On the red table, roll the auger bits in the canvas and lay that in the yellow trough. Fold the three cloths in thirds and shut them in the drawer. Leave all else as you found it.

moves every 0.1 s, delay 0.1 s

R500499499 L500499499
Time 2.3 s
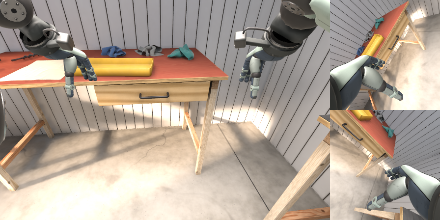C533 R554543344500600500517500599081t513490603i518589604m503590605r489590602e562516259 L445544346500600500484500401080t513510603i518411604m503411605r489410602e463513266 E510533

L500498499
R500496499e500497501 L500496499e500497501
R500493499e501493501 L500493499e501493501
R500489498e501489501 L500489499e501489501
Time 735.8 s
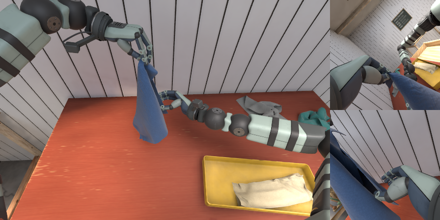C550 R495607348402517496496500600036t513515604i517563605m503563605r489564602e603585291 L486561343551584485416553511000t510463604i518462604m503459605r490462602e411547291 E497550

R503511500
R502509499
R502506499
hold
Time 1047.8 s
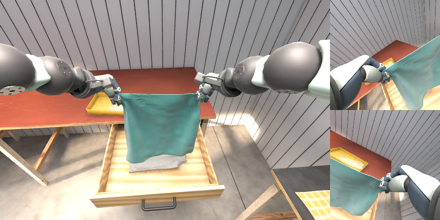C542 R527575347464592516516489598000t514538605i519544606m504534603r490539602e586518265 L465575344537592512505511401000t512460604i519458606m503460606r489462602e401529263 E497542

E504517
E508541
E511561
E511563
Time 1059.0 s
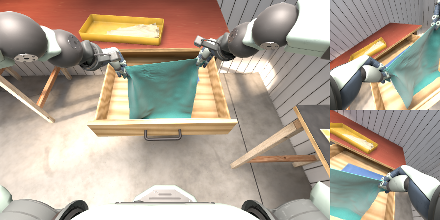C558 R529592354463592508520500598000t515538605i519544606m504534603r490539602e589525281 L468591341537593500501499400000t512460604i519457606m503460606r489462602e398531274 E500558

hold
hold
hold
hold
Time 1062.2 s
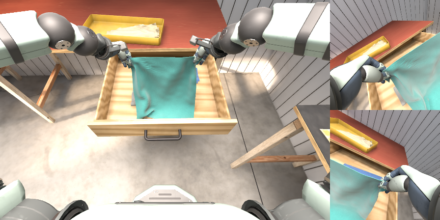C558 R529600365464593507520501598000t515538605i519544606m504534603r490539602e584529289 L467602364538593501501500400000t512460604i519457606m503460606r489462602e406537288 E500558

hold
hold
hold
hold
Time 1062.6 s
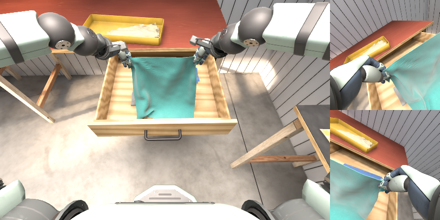C558 R529600365464593507520501598000t515538605i519544606m504534603r490539602e584529289 L467602364538593501501500400000t512460604i519457606m503460606r489462602e406537288 E500558

R501496496 L500495497
R501491494 L500491494
R500486490 L500486490
R500483488e505496493 L500483488
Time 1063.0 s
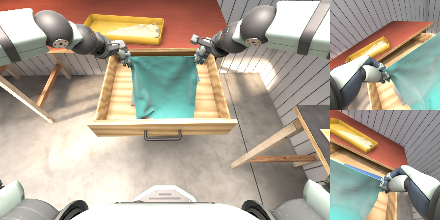C558 R529597363464593507520501598000t515538605i519544606m504534603r490539602e585528287 L467599362538593501501500400000t512460604i519457606m503460606r489462602e405535286 E500558

R501482487501500500500e506495492 L500481488
R501483487 L501481488500501500500
R500484487 L501482487
R500485486 L500482486
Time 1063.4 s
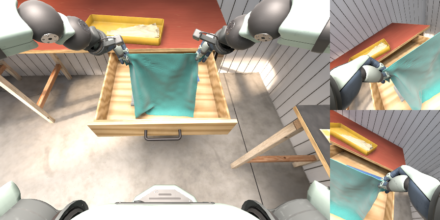C558 R529590358464593508520500598000t515538605i519544606m504534603r490539602e587525283 L467592358538592500500500400000t512460604i519457606m503460606r489462602e404532282 E500558

R500486484501500500500 L499484485e496496492
R501487483 L500485484e495497491
R501488482501500500500 L500487482501500500500e495497490
R501489481501500500500 L500489481e495496490
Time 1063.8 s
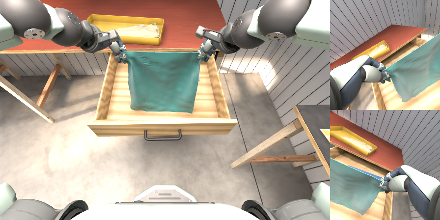C558 R529585352464593509520498598000t515538605i519544606m504534603r490539602e589522278 L467586352538592501500501400000t512460604i519457606m503460606r489462602e401530277 E500558

R500489481501500500500 L500489481501500500500e494496490
R500490481 L500489481501499500500e495496490
R500491481501500500500 L500491480
R501493480 L501492479501500500500
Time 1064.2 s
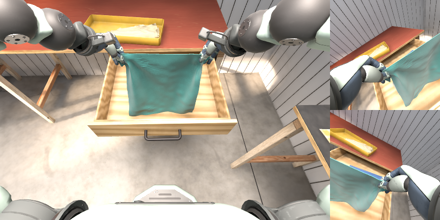C558 R529581344463593510520497598000t515538605i519544606m504534603r490539602e592520272 L467582344538592503501503400000t512460604i519457606m503460606r489462602e398529272 E500558

R501495480 L501495478
R501498479 L500498478
R500500479 L499501479
R500502479 L500504479
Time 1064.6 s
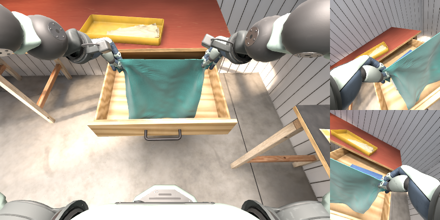C558 R529580336463592511520497598000t515538605i519544606m504534603r490539602e594519268 L467581336538592503501503400000t512460604i519457606m503460606r489462602e395528268 E500558

R500503481 L500505481
R501505484 L500506484
R501506490 L500507490
R500507495 L501507495
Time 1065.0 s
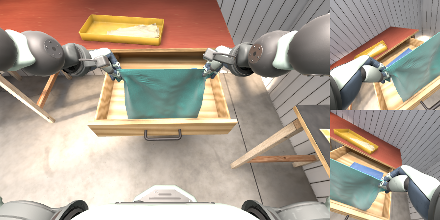C558 R529582330464592511520497598000t515538605i519544606m504534603r490539602e595519266 L467584330538592503501503400000t512460604i519457606m503460606r489462602e393529266 E500558

L501505498
hold
hold
hold
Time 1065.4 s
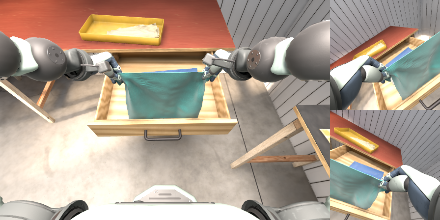C558 R529584330464593510520497598000t515538605i519544606m504534603r490539602e595519266 L468585329538592503501503400000t512460604i519457606m503460606r489462602e393529266 E500558

hold
R500501501 L500501501
R500502505 L500503504
R500504508499500500500 L500505507499500501500
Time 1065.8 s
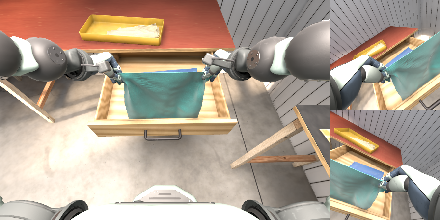C558 R529584331464593510520497598000t515538605i519544606m504534603r490539602e595519267 L467586330538592503500503400000t512460604i519457606m503460606r489462602e394530267 E500558

R501505509 L500505509
R501505510499500500500 L500506510498499500500
R500504510499500500500 L500505510
R500503511499500500500 L500504510
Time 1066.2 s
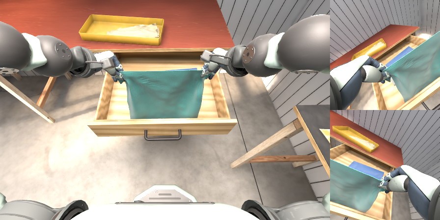C558 R529586335464593509520499598000t515538605i519544606m504534603r490539602e594520270 L467588334537593501501501400000t512460604i519457606m503460606r489462602e395530269 E500558

R500503511 L500504510500500500500
R500503511 L500504510
R500503510 L500503511
R500503510 L500502511
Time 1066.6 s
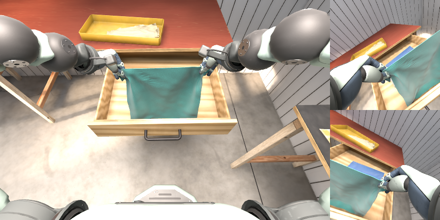C558 R529588340464593508520499598000t515538605i519544606m504534603r490539602e593521273 L467590339537593501501501400000t512460604i519457606m503460606r489462602e397530272 E500558

R500503510 L500502511
R500503511 L500503511
R500503511 L500503511
R500503510 L500504511
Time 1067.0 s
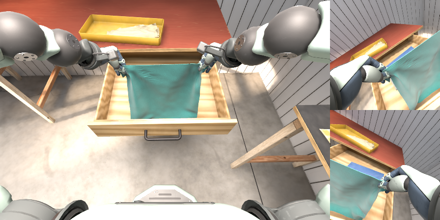C558 R529589345464593508520499598000t515538605i519544606m504534603r490539602e591522276 L467592344537593501501501400000t512460604i519457606m503460606r489462602e398531275 E500558

R500503510 L500504510
R500504510e498507510 L500504510
R500504510 L500504510
R501503509 L500503510
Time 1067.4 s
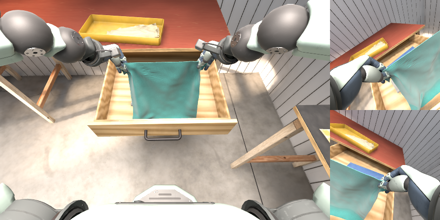C558 R529591350464593508520499598000t515538605i519544606m504534603r490539602e590524279 L467594349537593501501501400000t512460604i519457606m503460606r489462602e400532278 E500558

R500503508 L500503508
R500502506 L500502505e502505507
R500502504 L500501504
hold
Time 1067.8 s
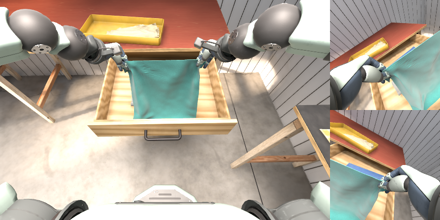C558 R529592353464593508520499598000t515538605i519544606m504534603r490539602e589525281 L467595352537593501501501400000t512460604i519457606m503460606r489462602e400533280 E500558

hold
hold
hold
hold
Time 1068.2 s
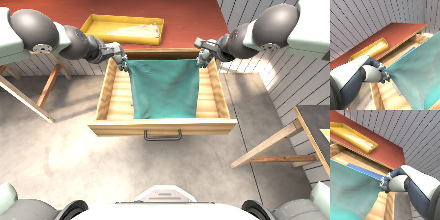C558 R529592353464593508520499598000t515538605i519544606m504534603r490539602e589525281 L467595352537593501501501400000t512460604i519457606m503460606r489462602e401533280 E500558

hold
R499500500 L499499501
R497500502 L498498502
R495501503 L496497504499500500500
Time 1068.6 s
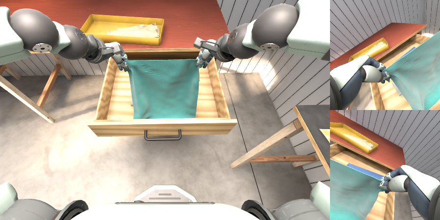C558 R528593354464593508520499598000t515538605i519544606m504534603r490539602e589525282 L467595353537593501501501400000t512460604i519457606m503460606r489462602e400534280 E500558

R494502504499500500500 L494496505
R494502504 L494496505
R494502504 L495496505
R496501502500501501500 L497497503
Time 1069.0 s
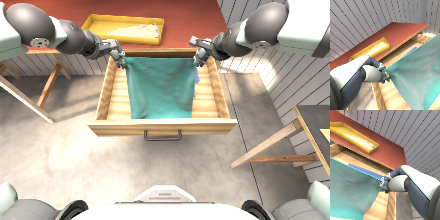C558 R526594356464593507520500598000t515538605i519544606m504534603r490539602e586525284 L464593355537593500501500400000t512460604i519457606m503460606r489462602e401534280 E500558

R498501502 L498497502
R499500500
hold
hold
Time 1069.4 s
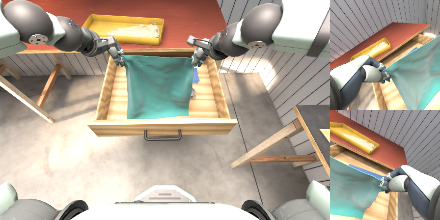C558 R525594356463593507520500598000t515538605i519544606m504534603r490539602e585525284 L464593356537593500501500400000t512460604i519457606m503460606r489462602e401534280 E500558

hold
hold
R500500502 L500501500
R500502505500499500500 L500503502500499500500
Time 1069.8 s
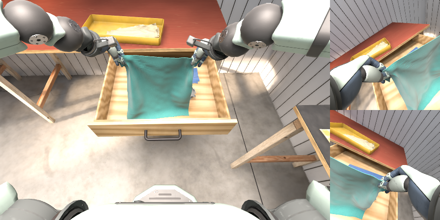C558 R525594357463593508520500598000t515538605i519544606m504534603r490539602e585526285 L464593356537593500501500400000t512460604i519457606m503460606r489462602e401534280 E500558

R500504508500498500500 L500505504
R500505510500498500500 L501506506500498500500
R500505510 L500506506
R500505510500498500500 L500506506
